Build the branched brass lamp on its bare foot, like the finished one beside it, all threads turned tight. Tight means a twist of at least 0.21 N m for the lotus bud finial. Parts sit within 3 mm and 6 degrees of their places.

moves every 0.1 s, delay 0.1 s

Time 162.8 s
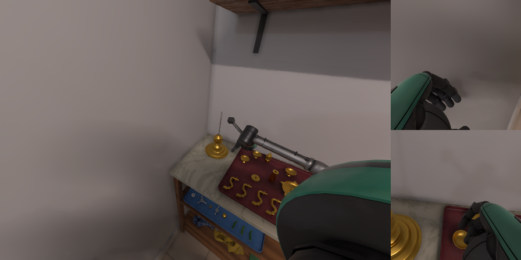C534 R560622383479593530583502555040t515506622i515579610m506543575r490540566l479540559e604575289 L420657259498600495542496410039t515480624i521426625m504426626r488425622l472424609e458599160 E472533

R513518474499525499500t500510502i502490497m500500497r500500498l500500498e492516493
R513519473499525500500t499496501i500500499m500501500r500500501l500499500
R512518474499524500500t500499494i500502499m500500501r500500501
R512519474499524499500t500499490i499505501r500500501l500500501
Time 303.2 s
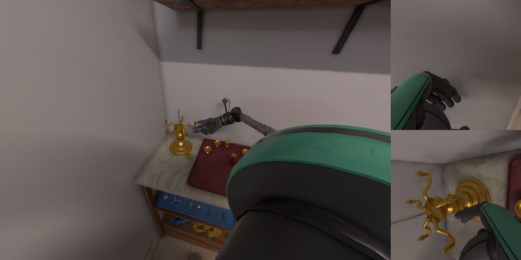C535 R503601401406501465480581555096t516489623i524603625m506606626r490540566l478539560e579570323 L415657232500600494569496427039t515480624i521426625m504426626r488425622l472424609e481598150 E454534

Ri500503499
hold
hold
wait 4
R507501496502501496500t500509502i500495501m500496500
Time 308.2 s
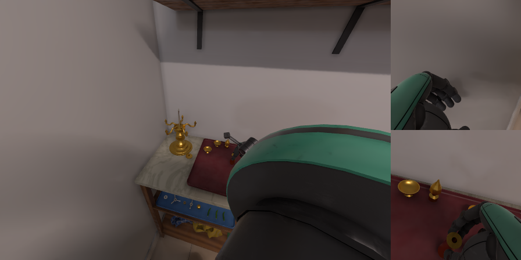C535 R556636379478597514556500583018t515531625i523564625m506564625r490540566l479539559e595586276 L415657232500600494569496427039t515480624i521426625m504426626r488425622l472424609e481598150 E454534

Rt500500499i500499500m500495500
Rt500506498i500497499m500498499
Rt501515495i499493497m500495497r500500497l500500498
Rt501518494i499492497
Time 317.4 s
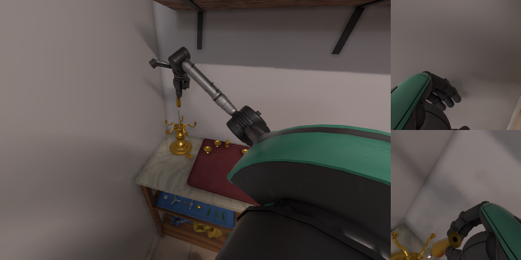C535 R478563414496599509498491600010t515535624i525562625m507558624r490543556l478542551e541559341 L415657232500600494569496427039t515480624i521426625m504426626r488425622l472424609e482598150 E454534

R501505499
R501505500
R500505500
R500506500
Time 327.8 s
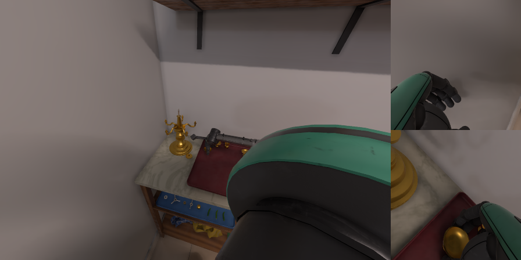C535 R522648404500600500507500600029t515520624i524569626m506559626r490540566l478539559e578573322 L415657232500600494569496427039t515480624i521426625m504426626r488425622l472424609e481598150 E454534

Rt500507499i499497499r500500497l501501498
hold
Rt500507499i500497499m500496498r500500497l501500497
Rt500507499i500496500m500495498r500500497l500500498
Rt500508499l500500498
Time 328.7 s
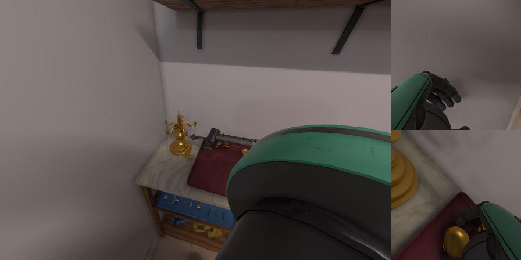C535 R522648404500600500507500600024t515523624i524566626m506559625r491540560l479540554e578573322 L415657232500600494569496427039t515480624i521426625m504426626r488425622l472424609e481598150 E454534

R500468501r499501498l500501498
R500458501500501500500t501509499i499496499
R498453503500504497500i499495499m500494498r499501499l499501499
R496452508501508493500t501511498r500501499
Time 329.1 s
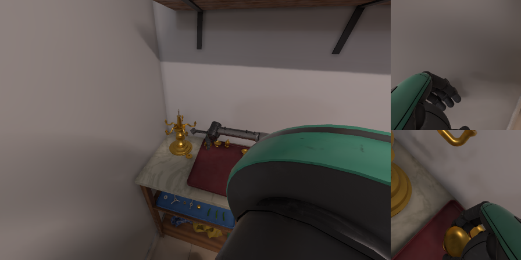C535 R522636404500600500508500600024t515523624i524566626m506559625r490541557l479541552e581565323 L415657232500600494569496427039t515480624i521426625m504426626r488425622l472424609e481598150 E454534

R494456513501512491500m499494497r500501499
R493463516501515489500r500501499l500500499
R489465519501517490500i500495499
R485462523502518493500
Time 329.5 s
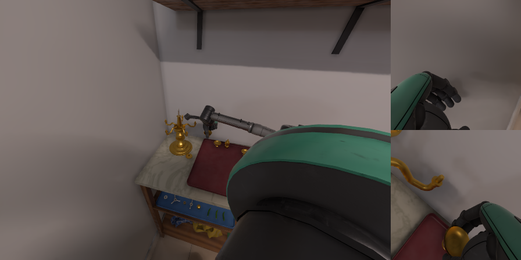C535 R520618409512599500523497597023t515524624i523566625m506558625r490542556l478542551e574567328 L415657232500600494569496427039t515480624i521426625m504426626r488425622l472424609e481598150 E454534

R481461524502516500500
R478466522501511508500
R481474518501507512500
R486481514502505512500
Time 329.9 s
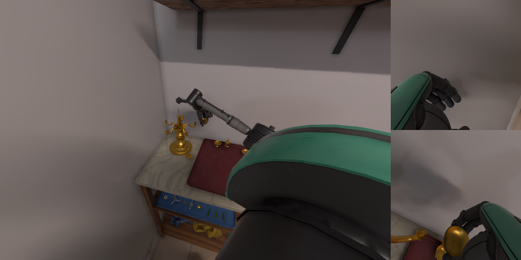C535 R513603418512599498544496590023t516524624i524566625m506558625r490543556l478542551e554570335 L415657232500600494569496427039t515480624i521426625m504426626r488425622l472424609e482598150 E454534

R491488508501503508500
R496495503
R499499501501500501500
hold
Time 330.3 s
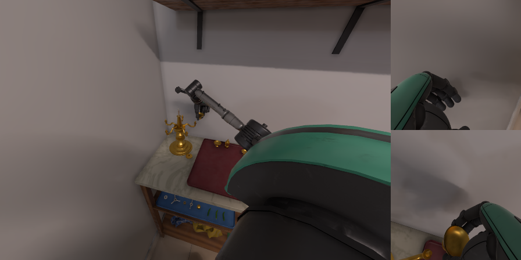C535 R508597422500600498549501587023t516524624i524566625m506558625r490543556l478542551e549569336 L415657232500600494569496427039t515480624i521426625m504426626r488425622l472424609e481598150 E454534

hold
R493501497498500500500t500511498m500496499
R485502494497499500500
R483502494496499500500
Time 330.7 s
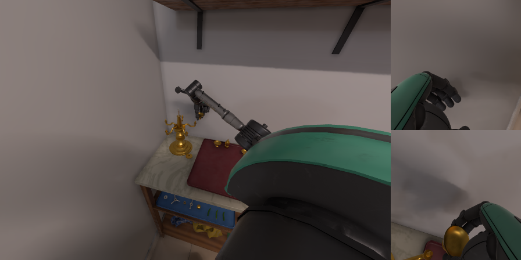C535 R507598422500600498549501587023t515524624i524566625m506558625r490543556l478542551e548569337 L415657232500600494569496427039t515480624i521426625m504426626r488425622l472424609e481598150 E454534

R486502495497500500500
R492503497
R498504499
R501504500
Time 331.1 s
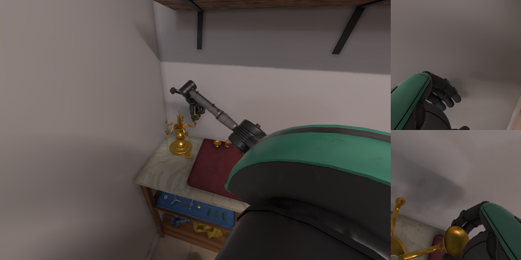C535 R501599419500600494548505588023t515524624i524566625m506558625r490543556l478542551e544570337 L415657232500600494569496427039t515480624i521426625m504426626r488425622l472424609e482598150 E454534

R501504500
R501503500
R501503500
R501503500
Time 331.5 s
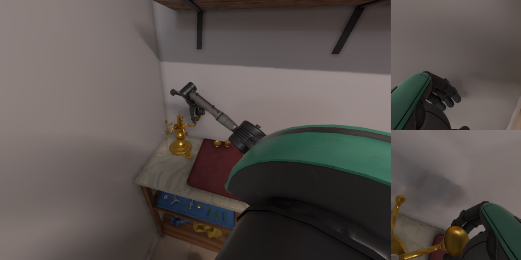C535 R501601419500600494548505588023t515524624i524566625m506558625r490543556l478542551e544570337 L415657232500600494569496427039t515480624i521426625m504426626r488425622l472424609e481598150 E454534

R500503500
R500503500
R499503499
hold
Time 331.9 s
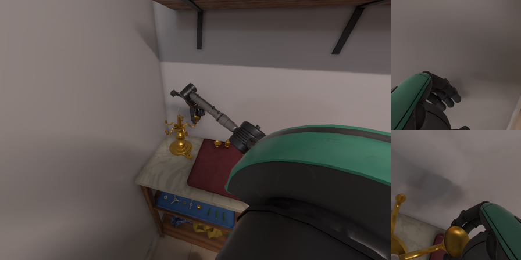C535 R501602419500600495548505588023t515524624i524566625m506558625r490543556l478542551e544571336 L415657232500600494569496427039t515480624i521426625m504426626r488425622l472424609e481598150 E454534

hold
hold
R500500500t501505499i499497499m500498499
Rt501500500i500499500m500499500e502497501
Rt500499500i500501500m500501500
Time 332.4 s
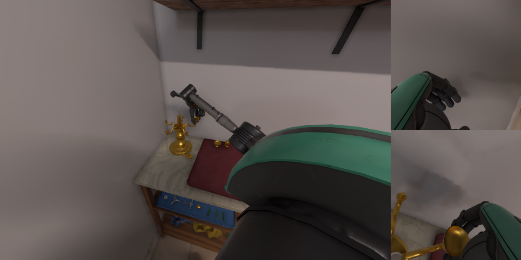C535 R501603419500600494548505588024t515523624i524566625m506558625r490543556l478542551e544571336 L415657232500600494569496427039t515480624i521426625m504426626r488425622l472424609e481598150 E454534

Rt500499500i500502500m500502500
Rt500499500i500502500m500503500
Rt500498500i500503500m500503500
Rt500492500i500508500m500512500r500500503l501499503
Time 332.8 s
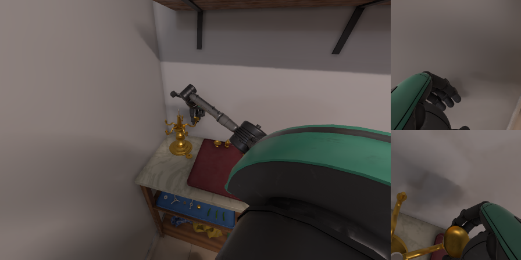C535 R501603419500600494548505588028t515521624i524568625m506560626r490543556l478542551e545570337 L415657232500600494569496427039t515480624i521426625m504426626r488425622l472424609e481598150 E454534

Rt500485500i500514500m500520500r500499504
Ri500513500m500520500r500498507l501498506
Rt500494500
Rt500501500r500500503l500500503
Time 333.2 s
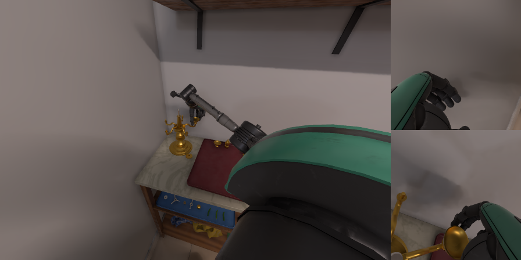C535 R501603419500600495548505588057t515508624i524582626m506580626r490541560l478540555e545570337 L415657232500600494569496427039t515480624i521426625m504426626r488425622l472424609e481598150 E454534

Rr500500502l500500502
R500494500r500500502
R500484500
R500473500r500500501l501500501
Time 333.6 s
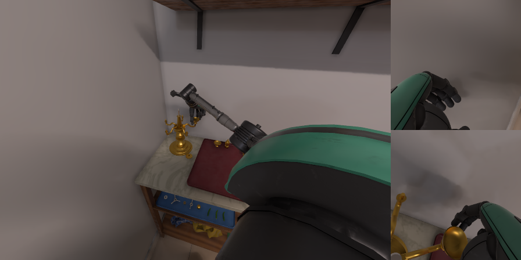C535 R501601419500600494548505587060t515509624i524585626m506585626r490541565l478539559e545570337 L415657232500600494569496427039t515480624i521426625m504426626r488425622l472424609e481598150 E454534

R500466500
R505476498500498500500
R514501494500495500500
R521524491501492500500
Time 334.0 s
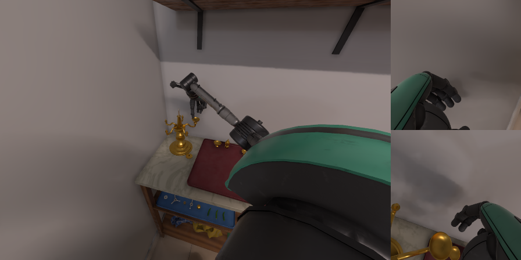C535 R503591419500600495546505589060t515509624i524585626m506585626r490541566l479539559e545567338 L415657232500600494569496427039t515480624i521426625m504426626r488425622l472424609e482598150 E454534

R524536490501491500500
R524540490501492500500
R521540490501492500500
R517535491501493500500e530499487
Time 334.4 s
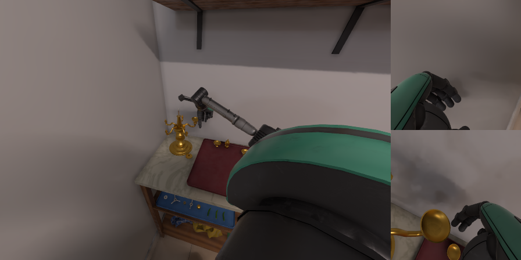C535 R512606415501600497535503594060t515509624i524585626m506585626r490541566l479539559e560571333 L415657232500600494569496427039t515480624i521426625m504426626r488425622l472424609e481598150 E454534

R514527493500495501500
R509516496500497501500
hold
R501501500
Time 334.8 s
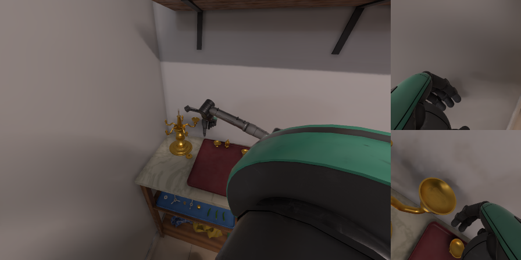C535 R517616413500600497529502596060t515509624i524585626m506585626r490541566l479539559e570571328 L415657232500600494569496427039t515480624i521426625m504426626r488425622l472424609e481598150 E454534

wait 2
R500499500
B500500499
B498498490
B495496473
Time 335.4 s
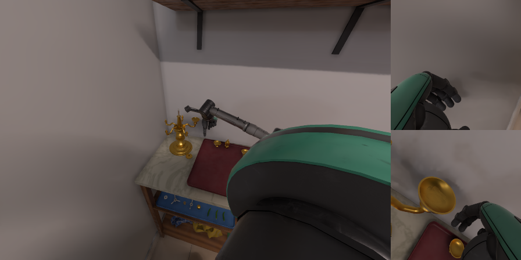C535 R518616413500600497529502596060t515509624i524585626m506585626r490541566l479539559e570571328 L415657232500600494569496427039t515480624i521426625m504426626r488425622l472424609e481598150 E454534

B491493455
B489491443
B487491439
B488492442
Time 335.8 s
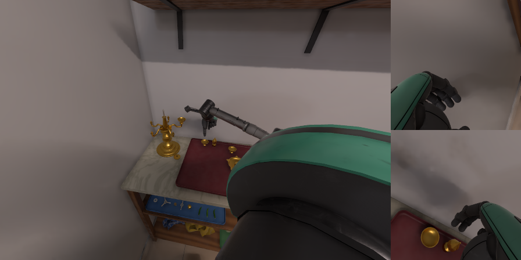C535 R518616413500600497529502596060t515509624i524585626m506585626r490541566l479539559e571571328 L415657232500600494569496427039t515480624i521426625m504426626r488425622l472424609e482598150 E454534

B490493452
B494495468
B498498486
hold
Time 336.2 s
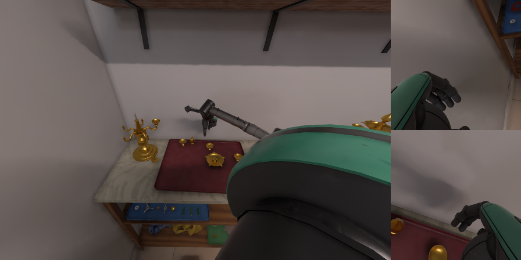C535 R517616413500600497529503596060t515509624i524585626m506585626r490541566l479539559e570571328 L414657232500600494569496427039t515480624i521426625m504426626r488425622l472424609e481599150 E454534

hold
hold
hold
R503501499
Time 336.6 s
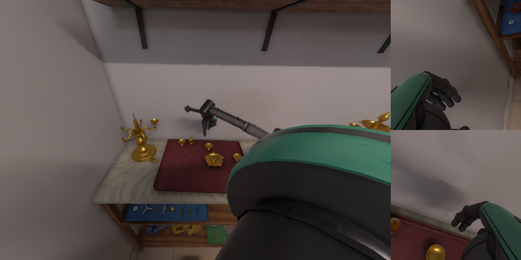C535 R518616413500600497529503596060t515509624i524585626m506585626r490541566l479539559e571571328 L415657232500600494569496427039t515480624i521426625m504426626r488425622l472424609e482598150 E454534

R507513497500497500500
R513526494501495500500
R519536492501493500500
R522539491501492501500
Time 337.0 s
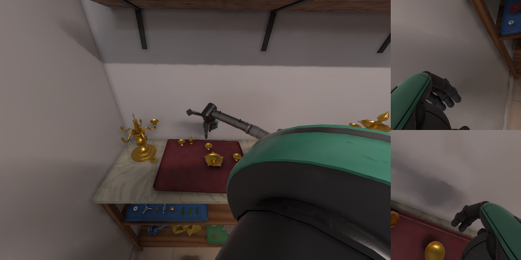C535 R521622411500600498525502597060t515509624i524585626m506585626r490541566l479539559e574570326 L415657232500600494569496427039t515480624i521426625m504426626r488425622l472424609e481598150 E454534

R519533492501493501500
R514524494501495500500
R507513497
hold
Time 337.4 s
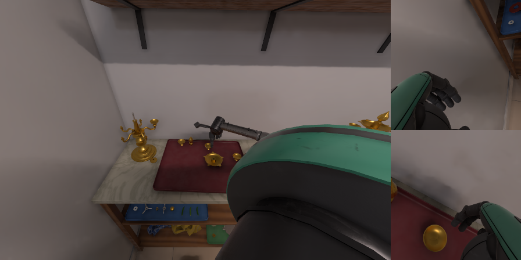C535 R528636409500600500516500599060t515509624i524585626m506585626r490541566l479539559e581569322 L415657232500600494569496427039t515480624i521426625m504426626r488425622l472424609e481598150 E454534

hold
hold
R495506505
R489513509
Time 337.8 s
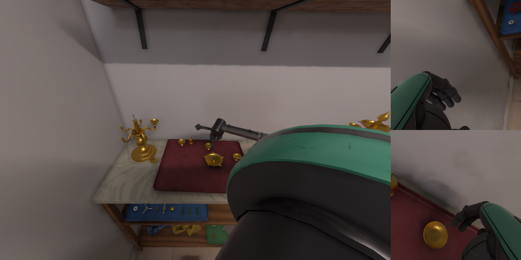C535 R529637408500600500515500599060t515509624i524585626m506585626r490541566l479539559e581569321 L415657232500600494569496427039t515480624i521426625m504426626r488425622l472424609e481598150 E454534

R487516509
R490515507501500500500
R494513504
R498511501
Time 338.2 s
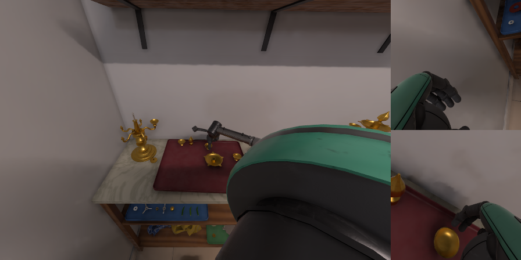C535 R525643411500600500515500599060t515509624i524585626m506585626r490541566l479539559e574576322 L415657232500600494569496427039t515480624i521426625m504426626r488425622l472424609e482598150 E454534

R500510500
R500509500
R500506500
R500502500
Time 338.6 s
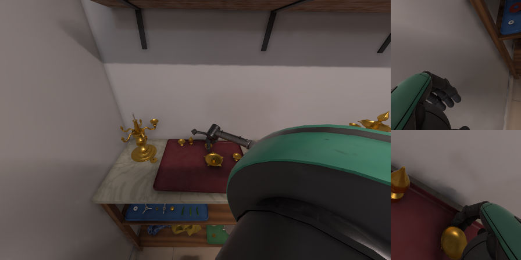C535 R524648412500600500515500599060t515509624i524585626m506585626r490541566l479539559e572579322 L415657232500600494569496427039t515480624i521426625m504426626r488425622l472424609e481598150 E454534

hold
hold
Rt500505500i500495500m500495500
hold
Rt500505500i500495500m500495500
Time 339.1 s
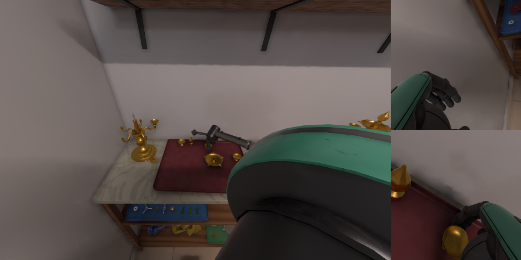C535 R524648412500600500515500599055t515512624i524582626m506582626r490541566l479539559e572579322 L415657232500600494569496427039t515480624i521426625m504426626r488425622l472424609e481598150 E454534

Rt500504500i500495500m500494500
Rt500504500i500495500m500494500
Rt500504500i500494500m500494500
Rt500504500i500494500m500494500
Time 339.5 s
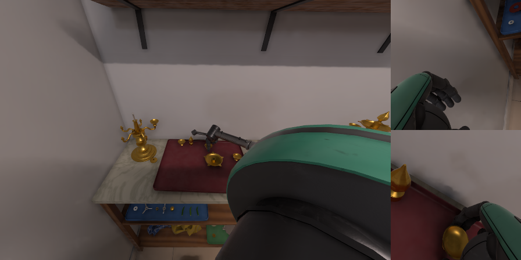C535 R524648412500600500515500599043t515517625i524576626m506575626r490541566l479539559e572579322 L415657232500600494569496427039t515480624i521426625m504426626r488425622l472424609e481598150 E454534

Rt500504500i500494500m500494500
Rt500504500i500494500m500494500
Rt500505500i500494500m500494500
Rt500505500i500499500m500494500
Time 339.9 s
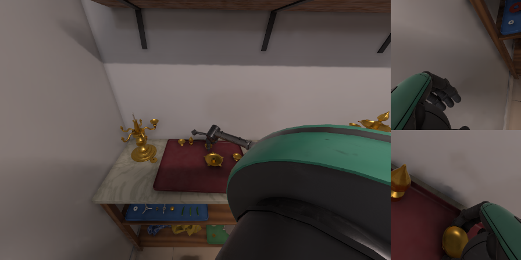C535 R524648412500600500515500599032t515521625i524568626m506567626r490541566l479539559e572579322 L415657232500600494569496427039t515480624i521426625m504426626r488425622l472424609e481598150 E454534

Rt500500499m500494500
Rm500494499
Rt500499500m500494500
Rt500501500i499498499m500499499
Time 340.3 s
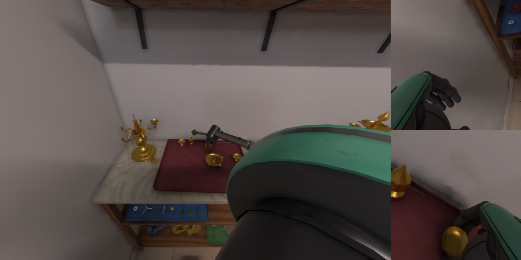C535 R524648412500600500515500599029t515521624i524569626m506561626r490541566l479539559e572579322 L415657232500600494569496427039t515480624i521426625m504426626r488425622l472424609e481598150 E454534

Rt500506499i499496499m500499499
Rt501509499i499496499r500500497l500500498
Rt500506499
Rt500505499m500498499r500500497l500500497
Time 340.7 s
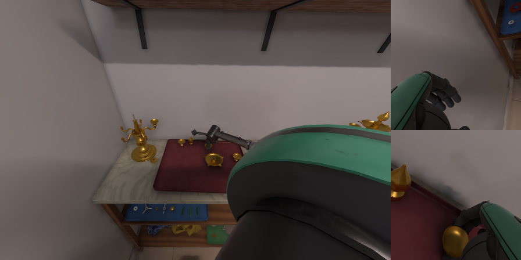C535 R524648412500600500515500599025t515523624i524567625m506559625r490541564l479539558e572579322 L415657232500600494569496427039t515480624i521426625m504426626r488425622l472424609e481598150 E454534

Rt500506499i500496499r500500497
Rt501507499m500497499l501501498
Rt501508499m500496499r500500497l501501498
Ri499496500l501501498
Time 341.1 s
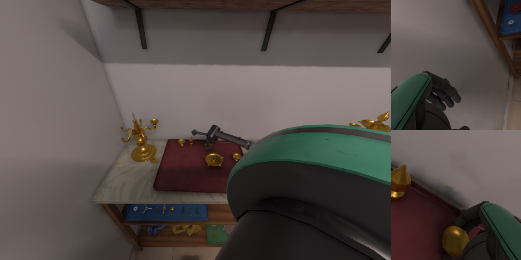C535 R524648412500600500515500599024t515524624i524566625m506559625r490541561l479540555e572579322 L415657232500600494569496427039t515480624i521426625m504426626r488425622l472424609e481598150 E454534

R500493500i499495500r500501497l500500498
R500482500i499495499l500500498
R499470500t500508499r500501498
R499461499l500501498
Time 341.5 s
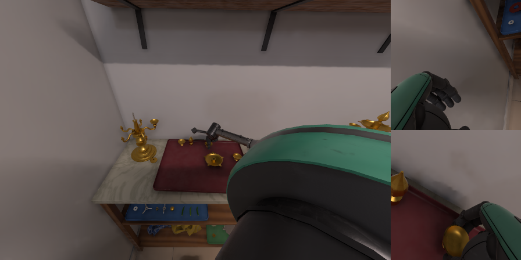C535 R524644412500600500515500599023t515524624i524566625m506558625r490541558l479540553e573578322 L415657232500600494569496427039t515480624i521426625m504426626r488425622l472424609e481598150 E454534

R493457498500499500500t501510498i500495499m500496498r499501499e510479506
R482458495500497500500t501511498r499501499
R470465492499495500500l500501500
R459474490499494500500t501510498r500501499
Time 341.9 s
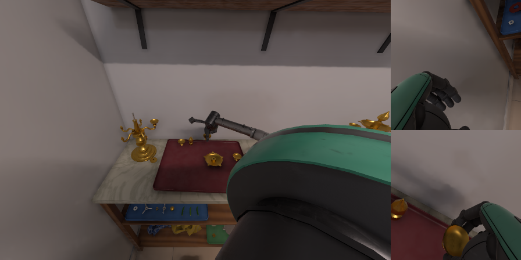C535 R519626411500600501513499599022t515525624i524566625m506558625r490542556l478541551e576570325 L415657232500600494569496427039t515480624i521426625m504426626r488425622l472424609e481598150 E454534

R453480489500493500500i499494499
R451482488500492500500
R451483487500492500500
R451482487500493501500
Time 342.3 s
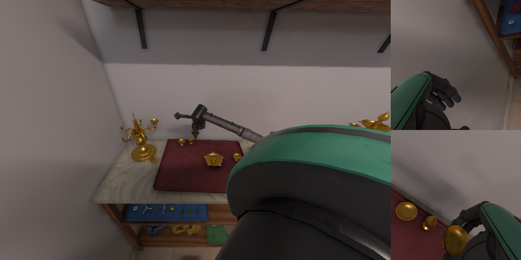C535 R499618405500600500502500600022t515525624i524566625m506557625r490543556l478542551e568574328 L415657232500600494569496427039t515480624i521426625m504426626r488425622l472424609e481598150 E454534

R451482488500493501500
R451483488500492500500
R451483488500492500500
R451482487500493500500
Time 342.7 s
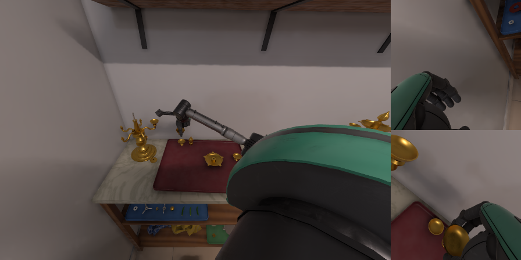C535 R478610400500600500491500600022t515525624i524566625m506557624r490543556l478542551e555578331 L415657232500600494569496427039t515480624i521426625m504426626r488425622l472424609e481598150 E454534

R452482487500493500500
R452483487500493501500e464495505
R453483488500493501500
R454483489501493501500m500498499
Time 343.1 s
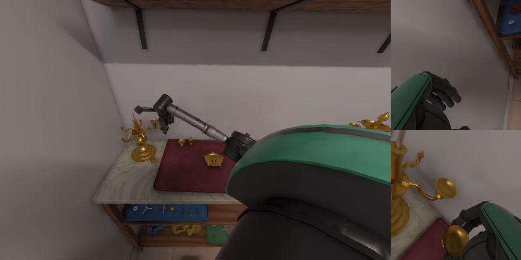C535 R458603395500600500480500598022t515525624i524566625m506557624r490543556l478542551e539578333 L415657232500600494569496427039t515480624i521426625m504426626r488425622l472424609e481599150 E454534

R460486490501494500500
R469489492500495500500
R481493495
R492496498
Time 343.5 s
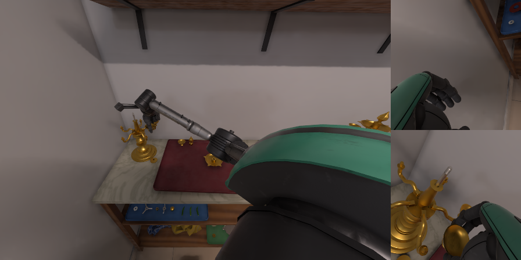C535 R443598391500600500473500596022t515525624i524566625m506558624r490543556l478542551e525575333 L415658232500600494569496427039t515480624i521426625m504426626r488425622l472424609e482599150 E454534

hold
hold
hold
R497501491501500500500
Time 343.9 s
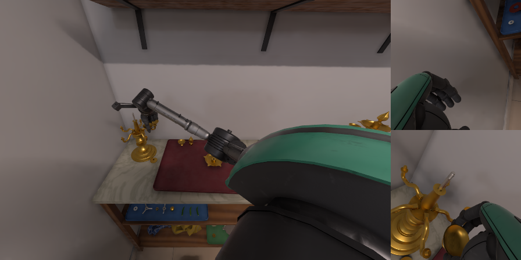C535 R441597390500600500472500596022t515525624i524566625m506558624r490543556l478542551e523575333 L415657232500600494569496427039t515480624i521426625m504426626r488425622l472424609e481598150 E454534

R493503483501499499500
R492503480
R494502484500500499500
R497503491
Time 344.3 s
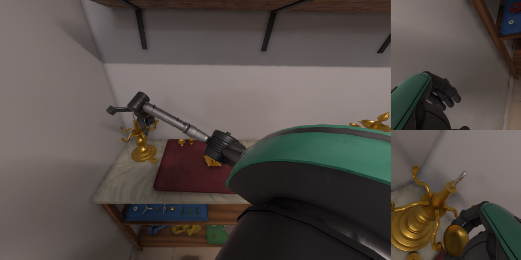C535 R439599384500600501471499596022t515525624i524566625m506558624r490543556l478542551e523576332 L415658232500600494569496427039t515480624i521426625m504426626r488425622l472424609e481598150 E454534

R499504497
R500504501
R501504502
R501503501
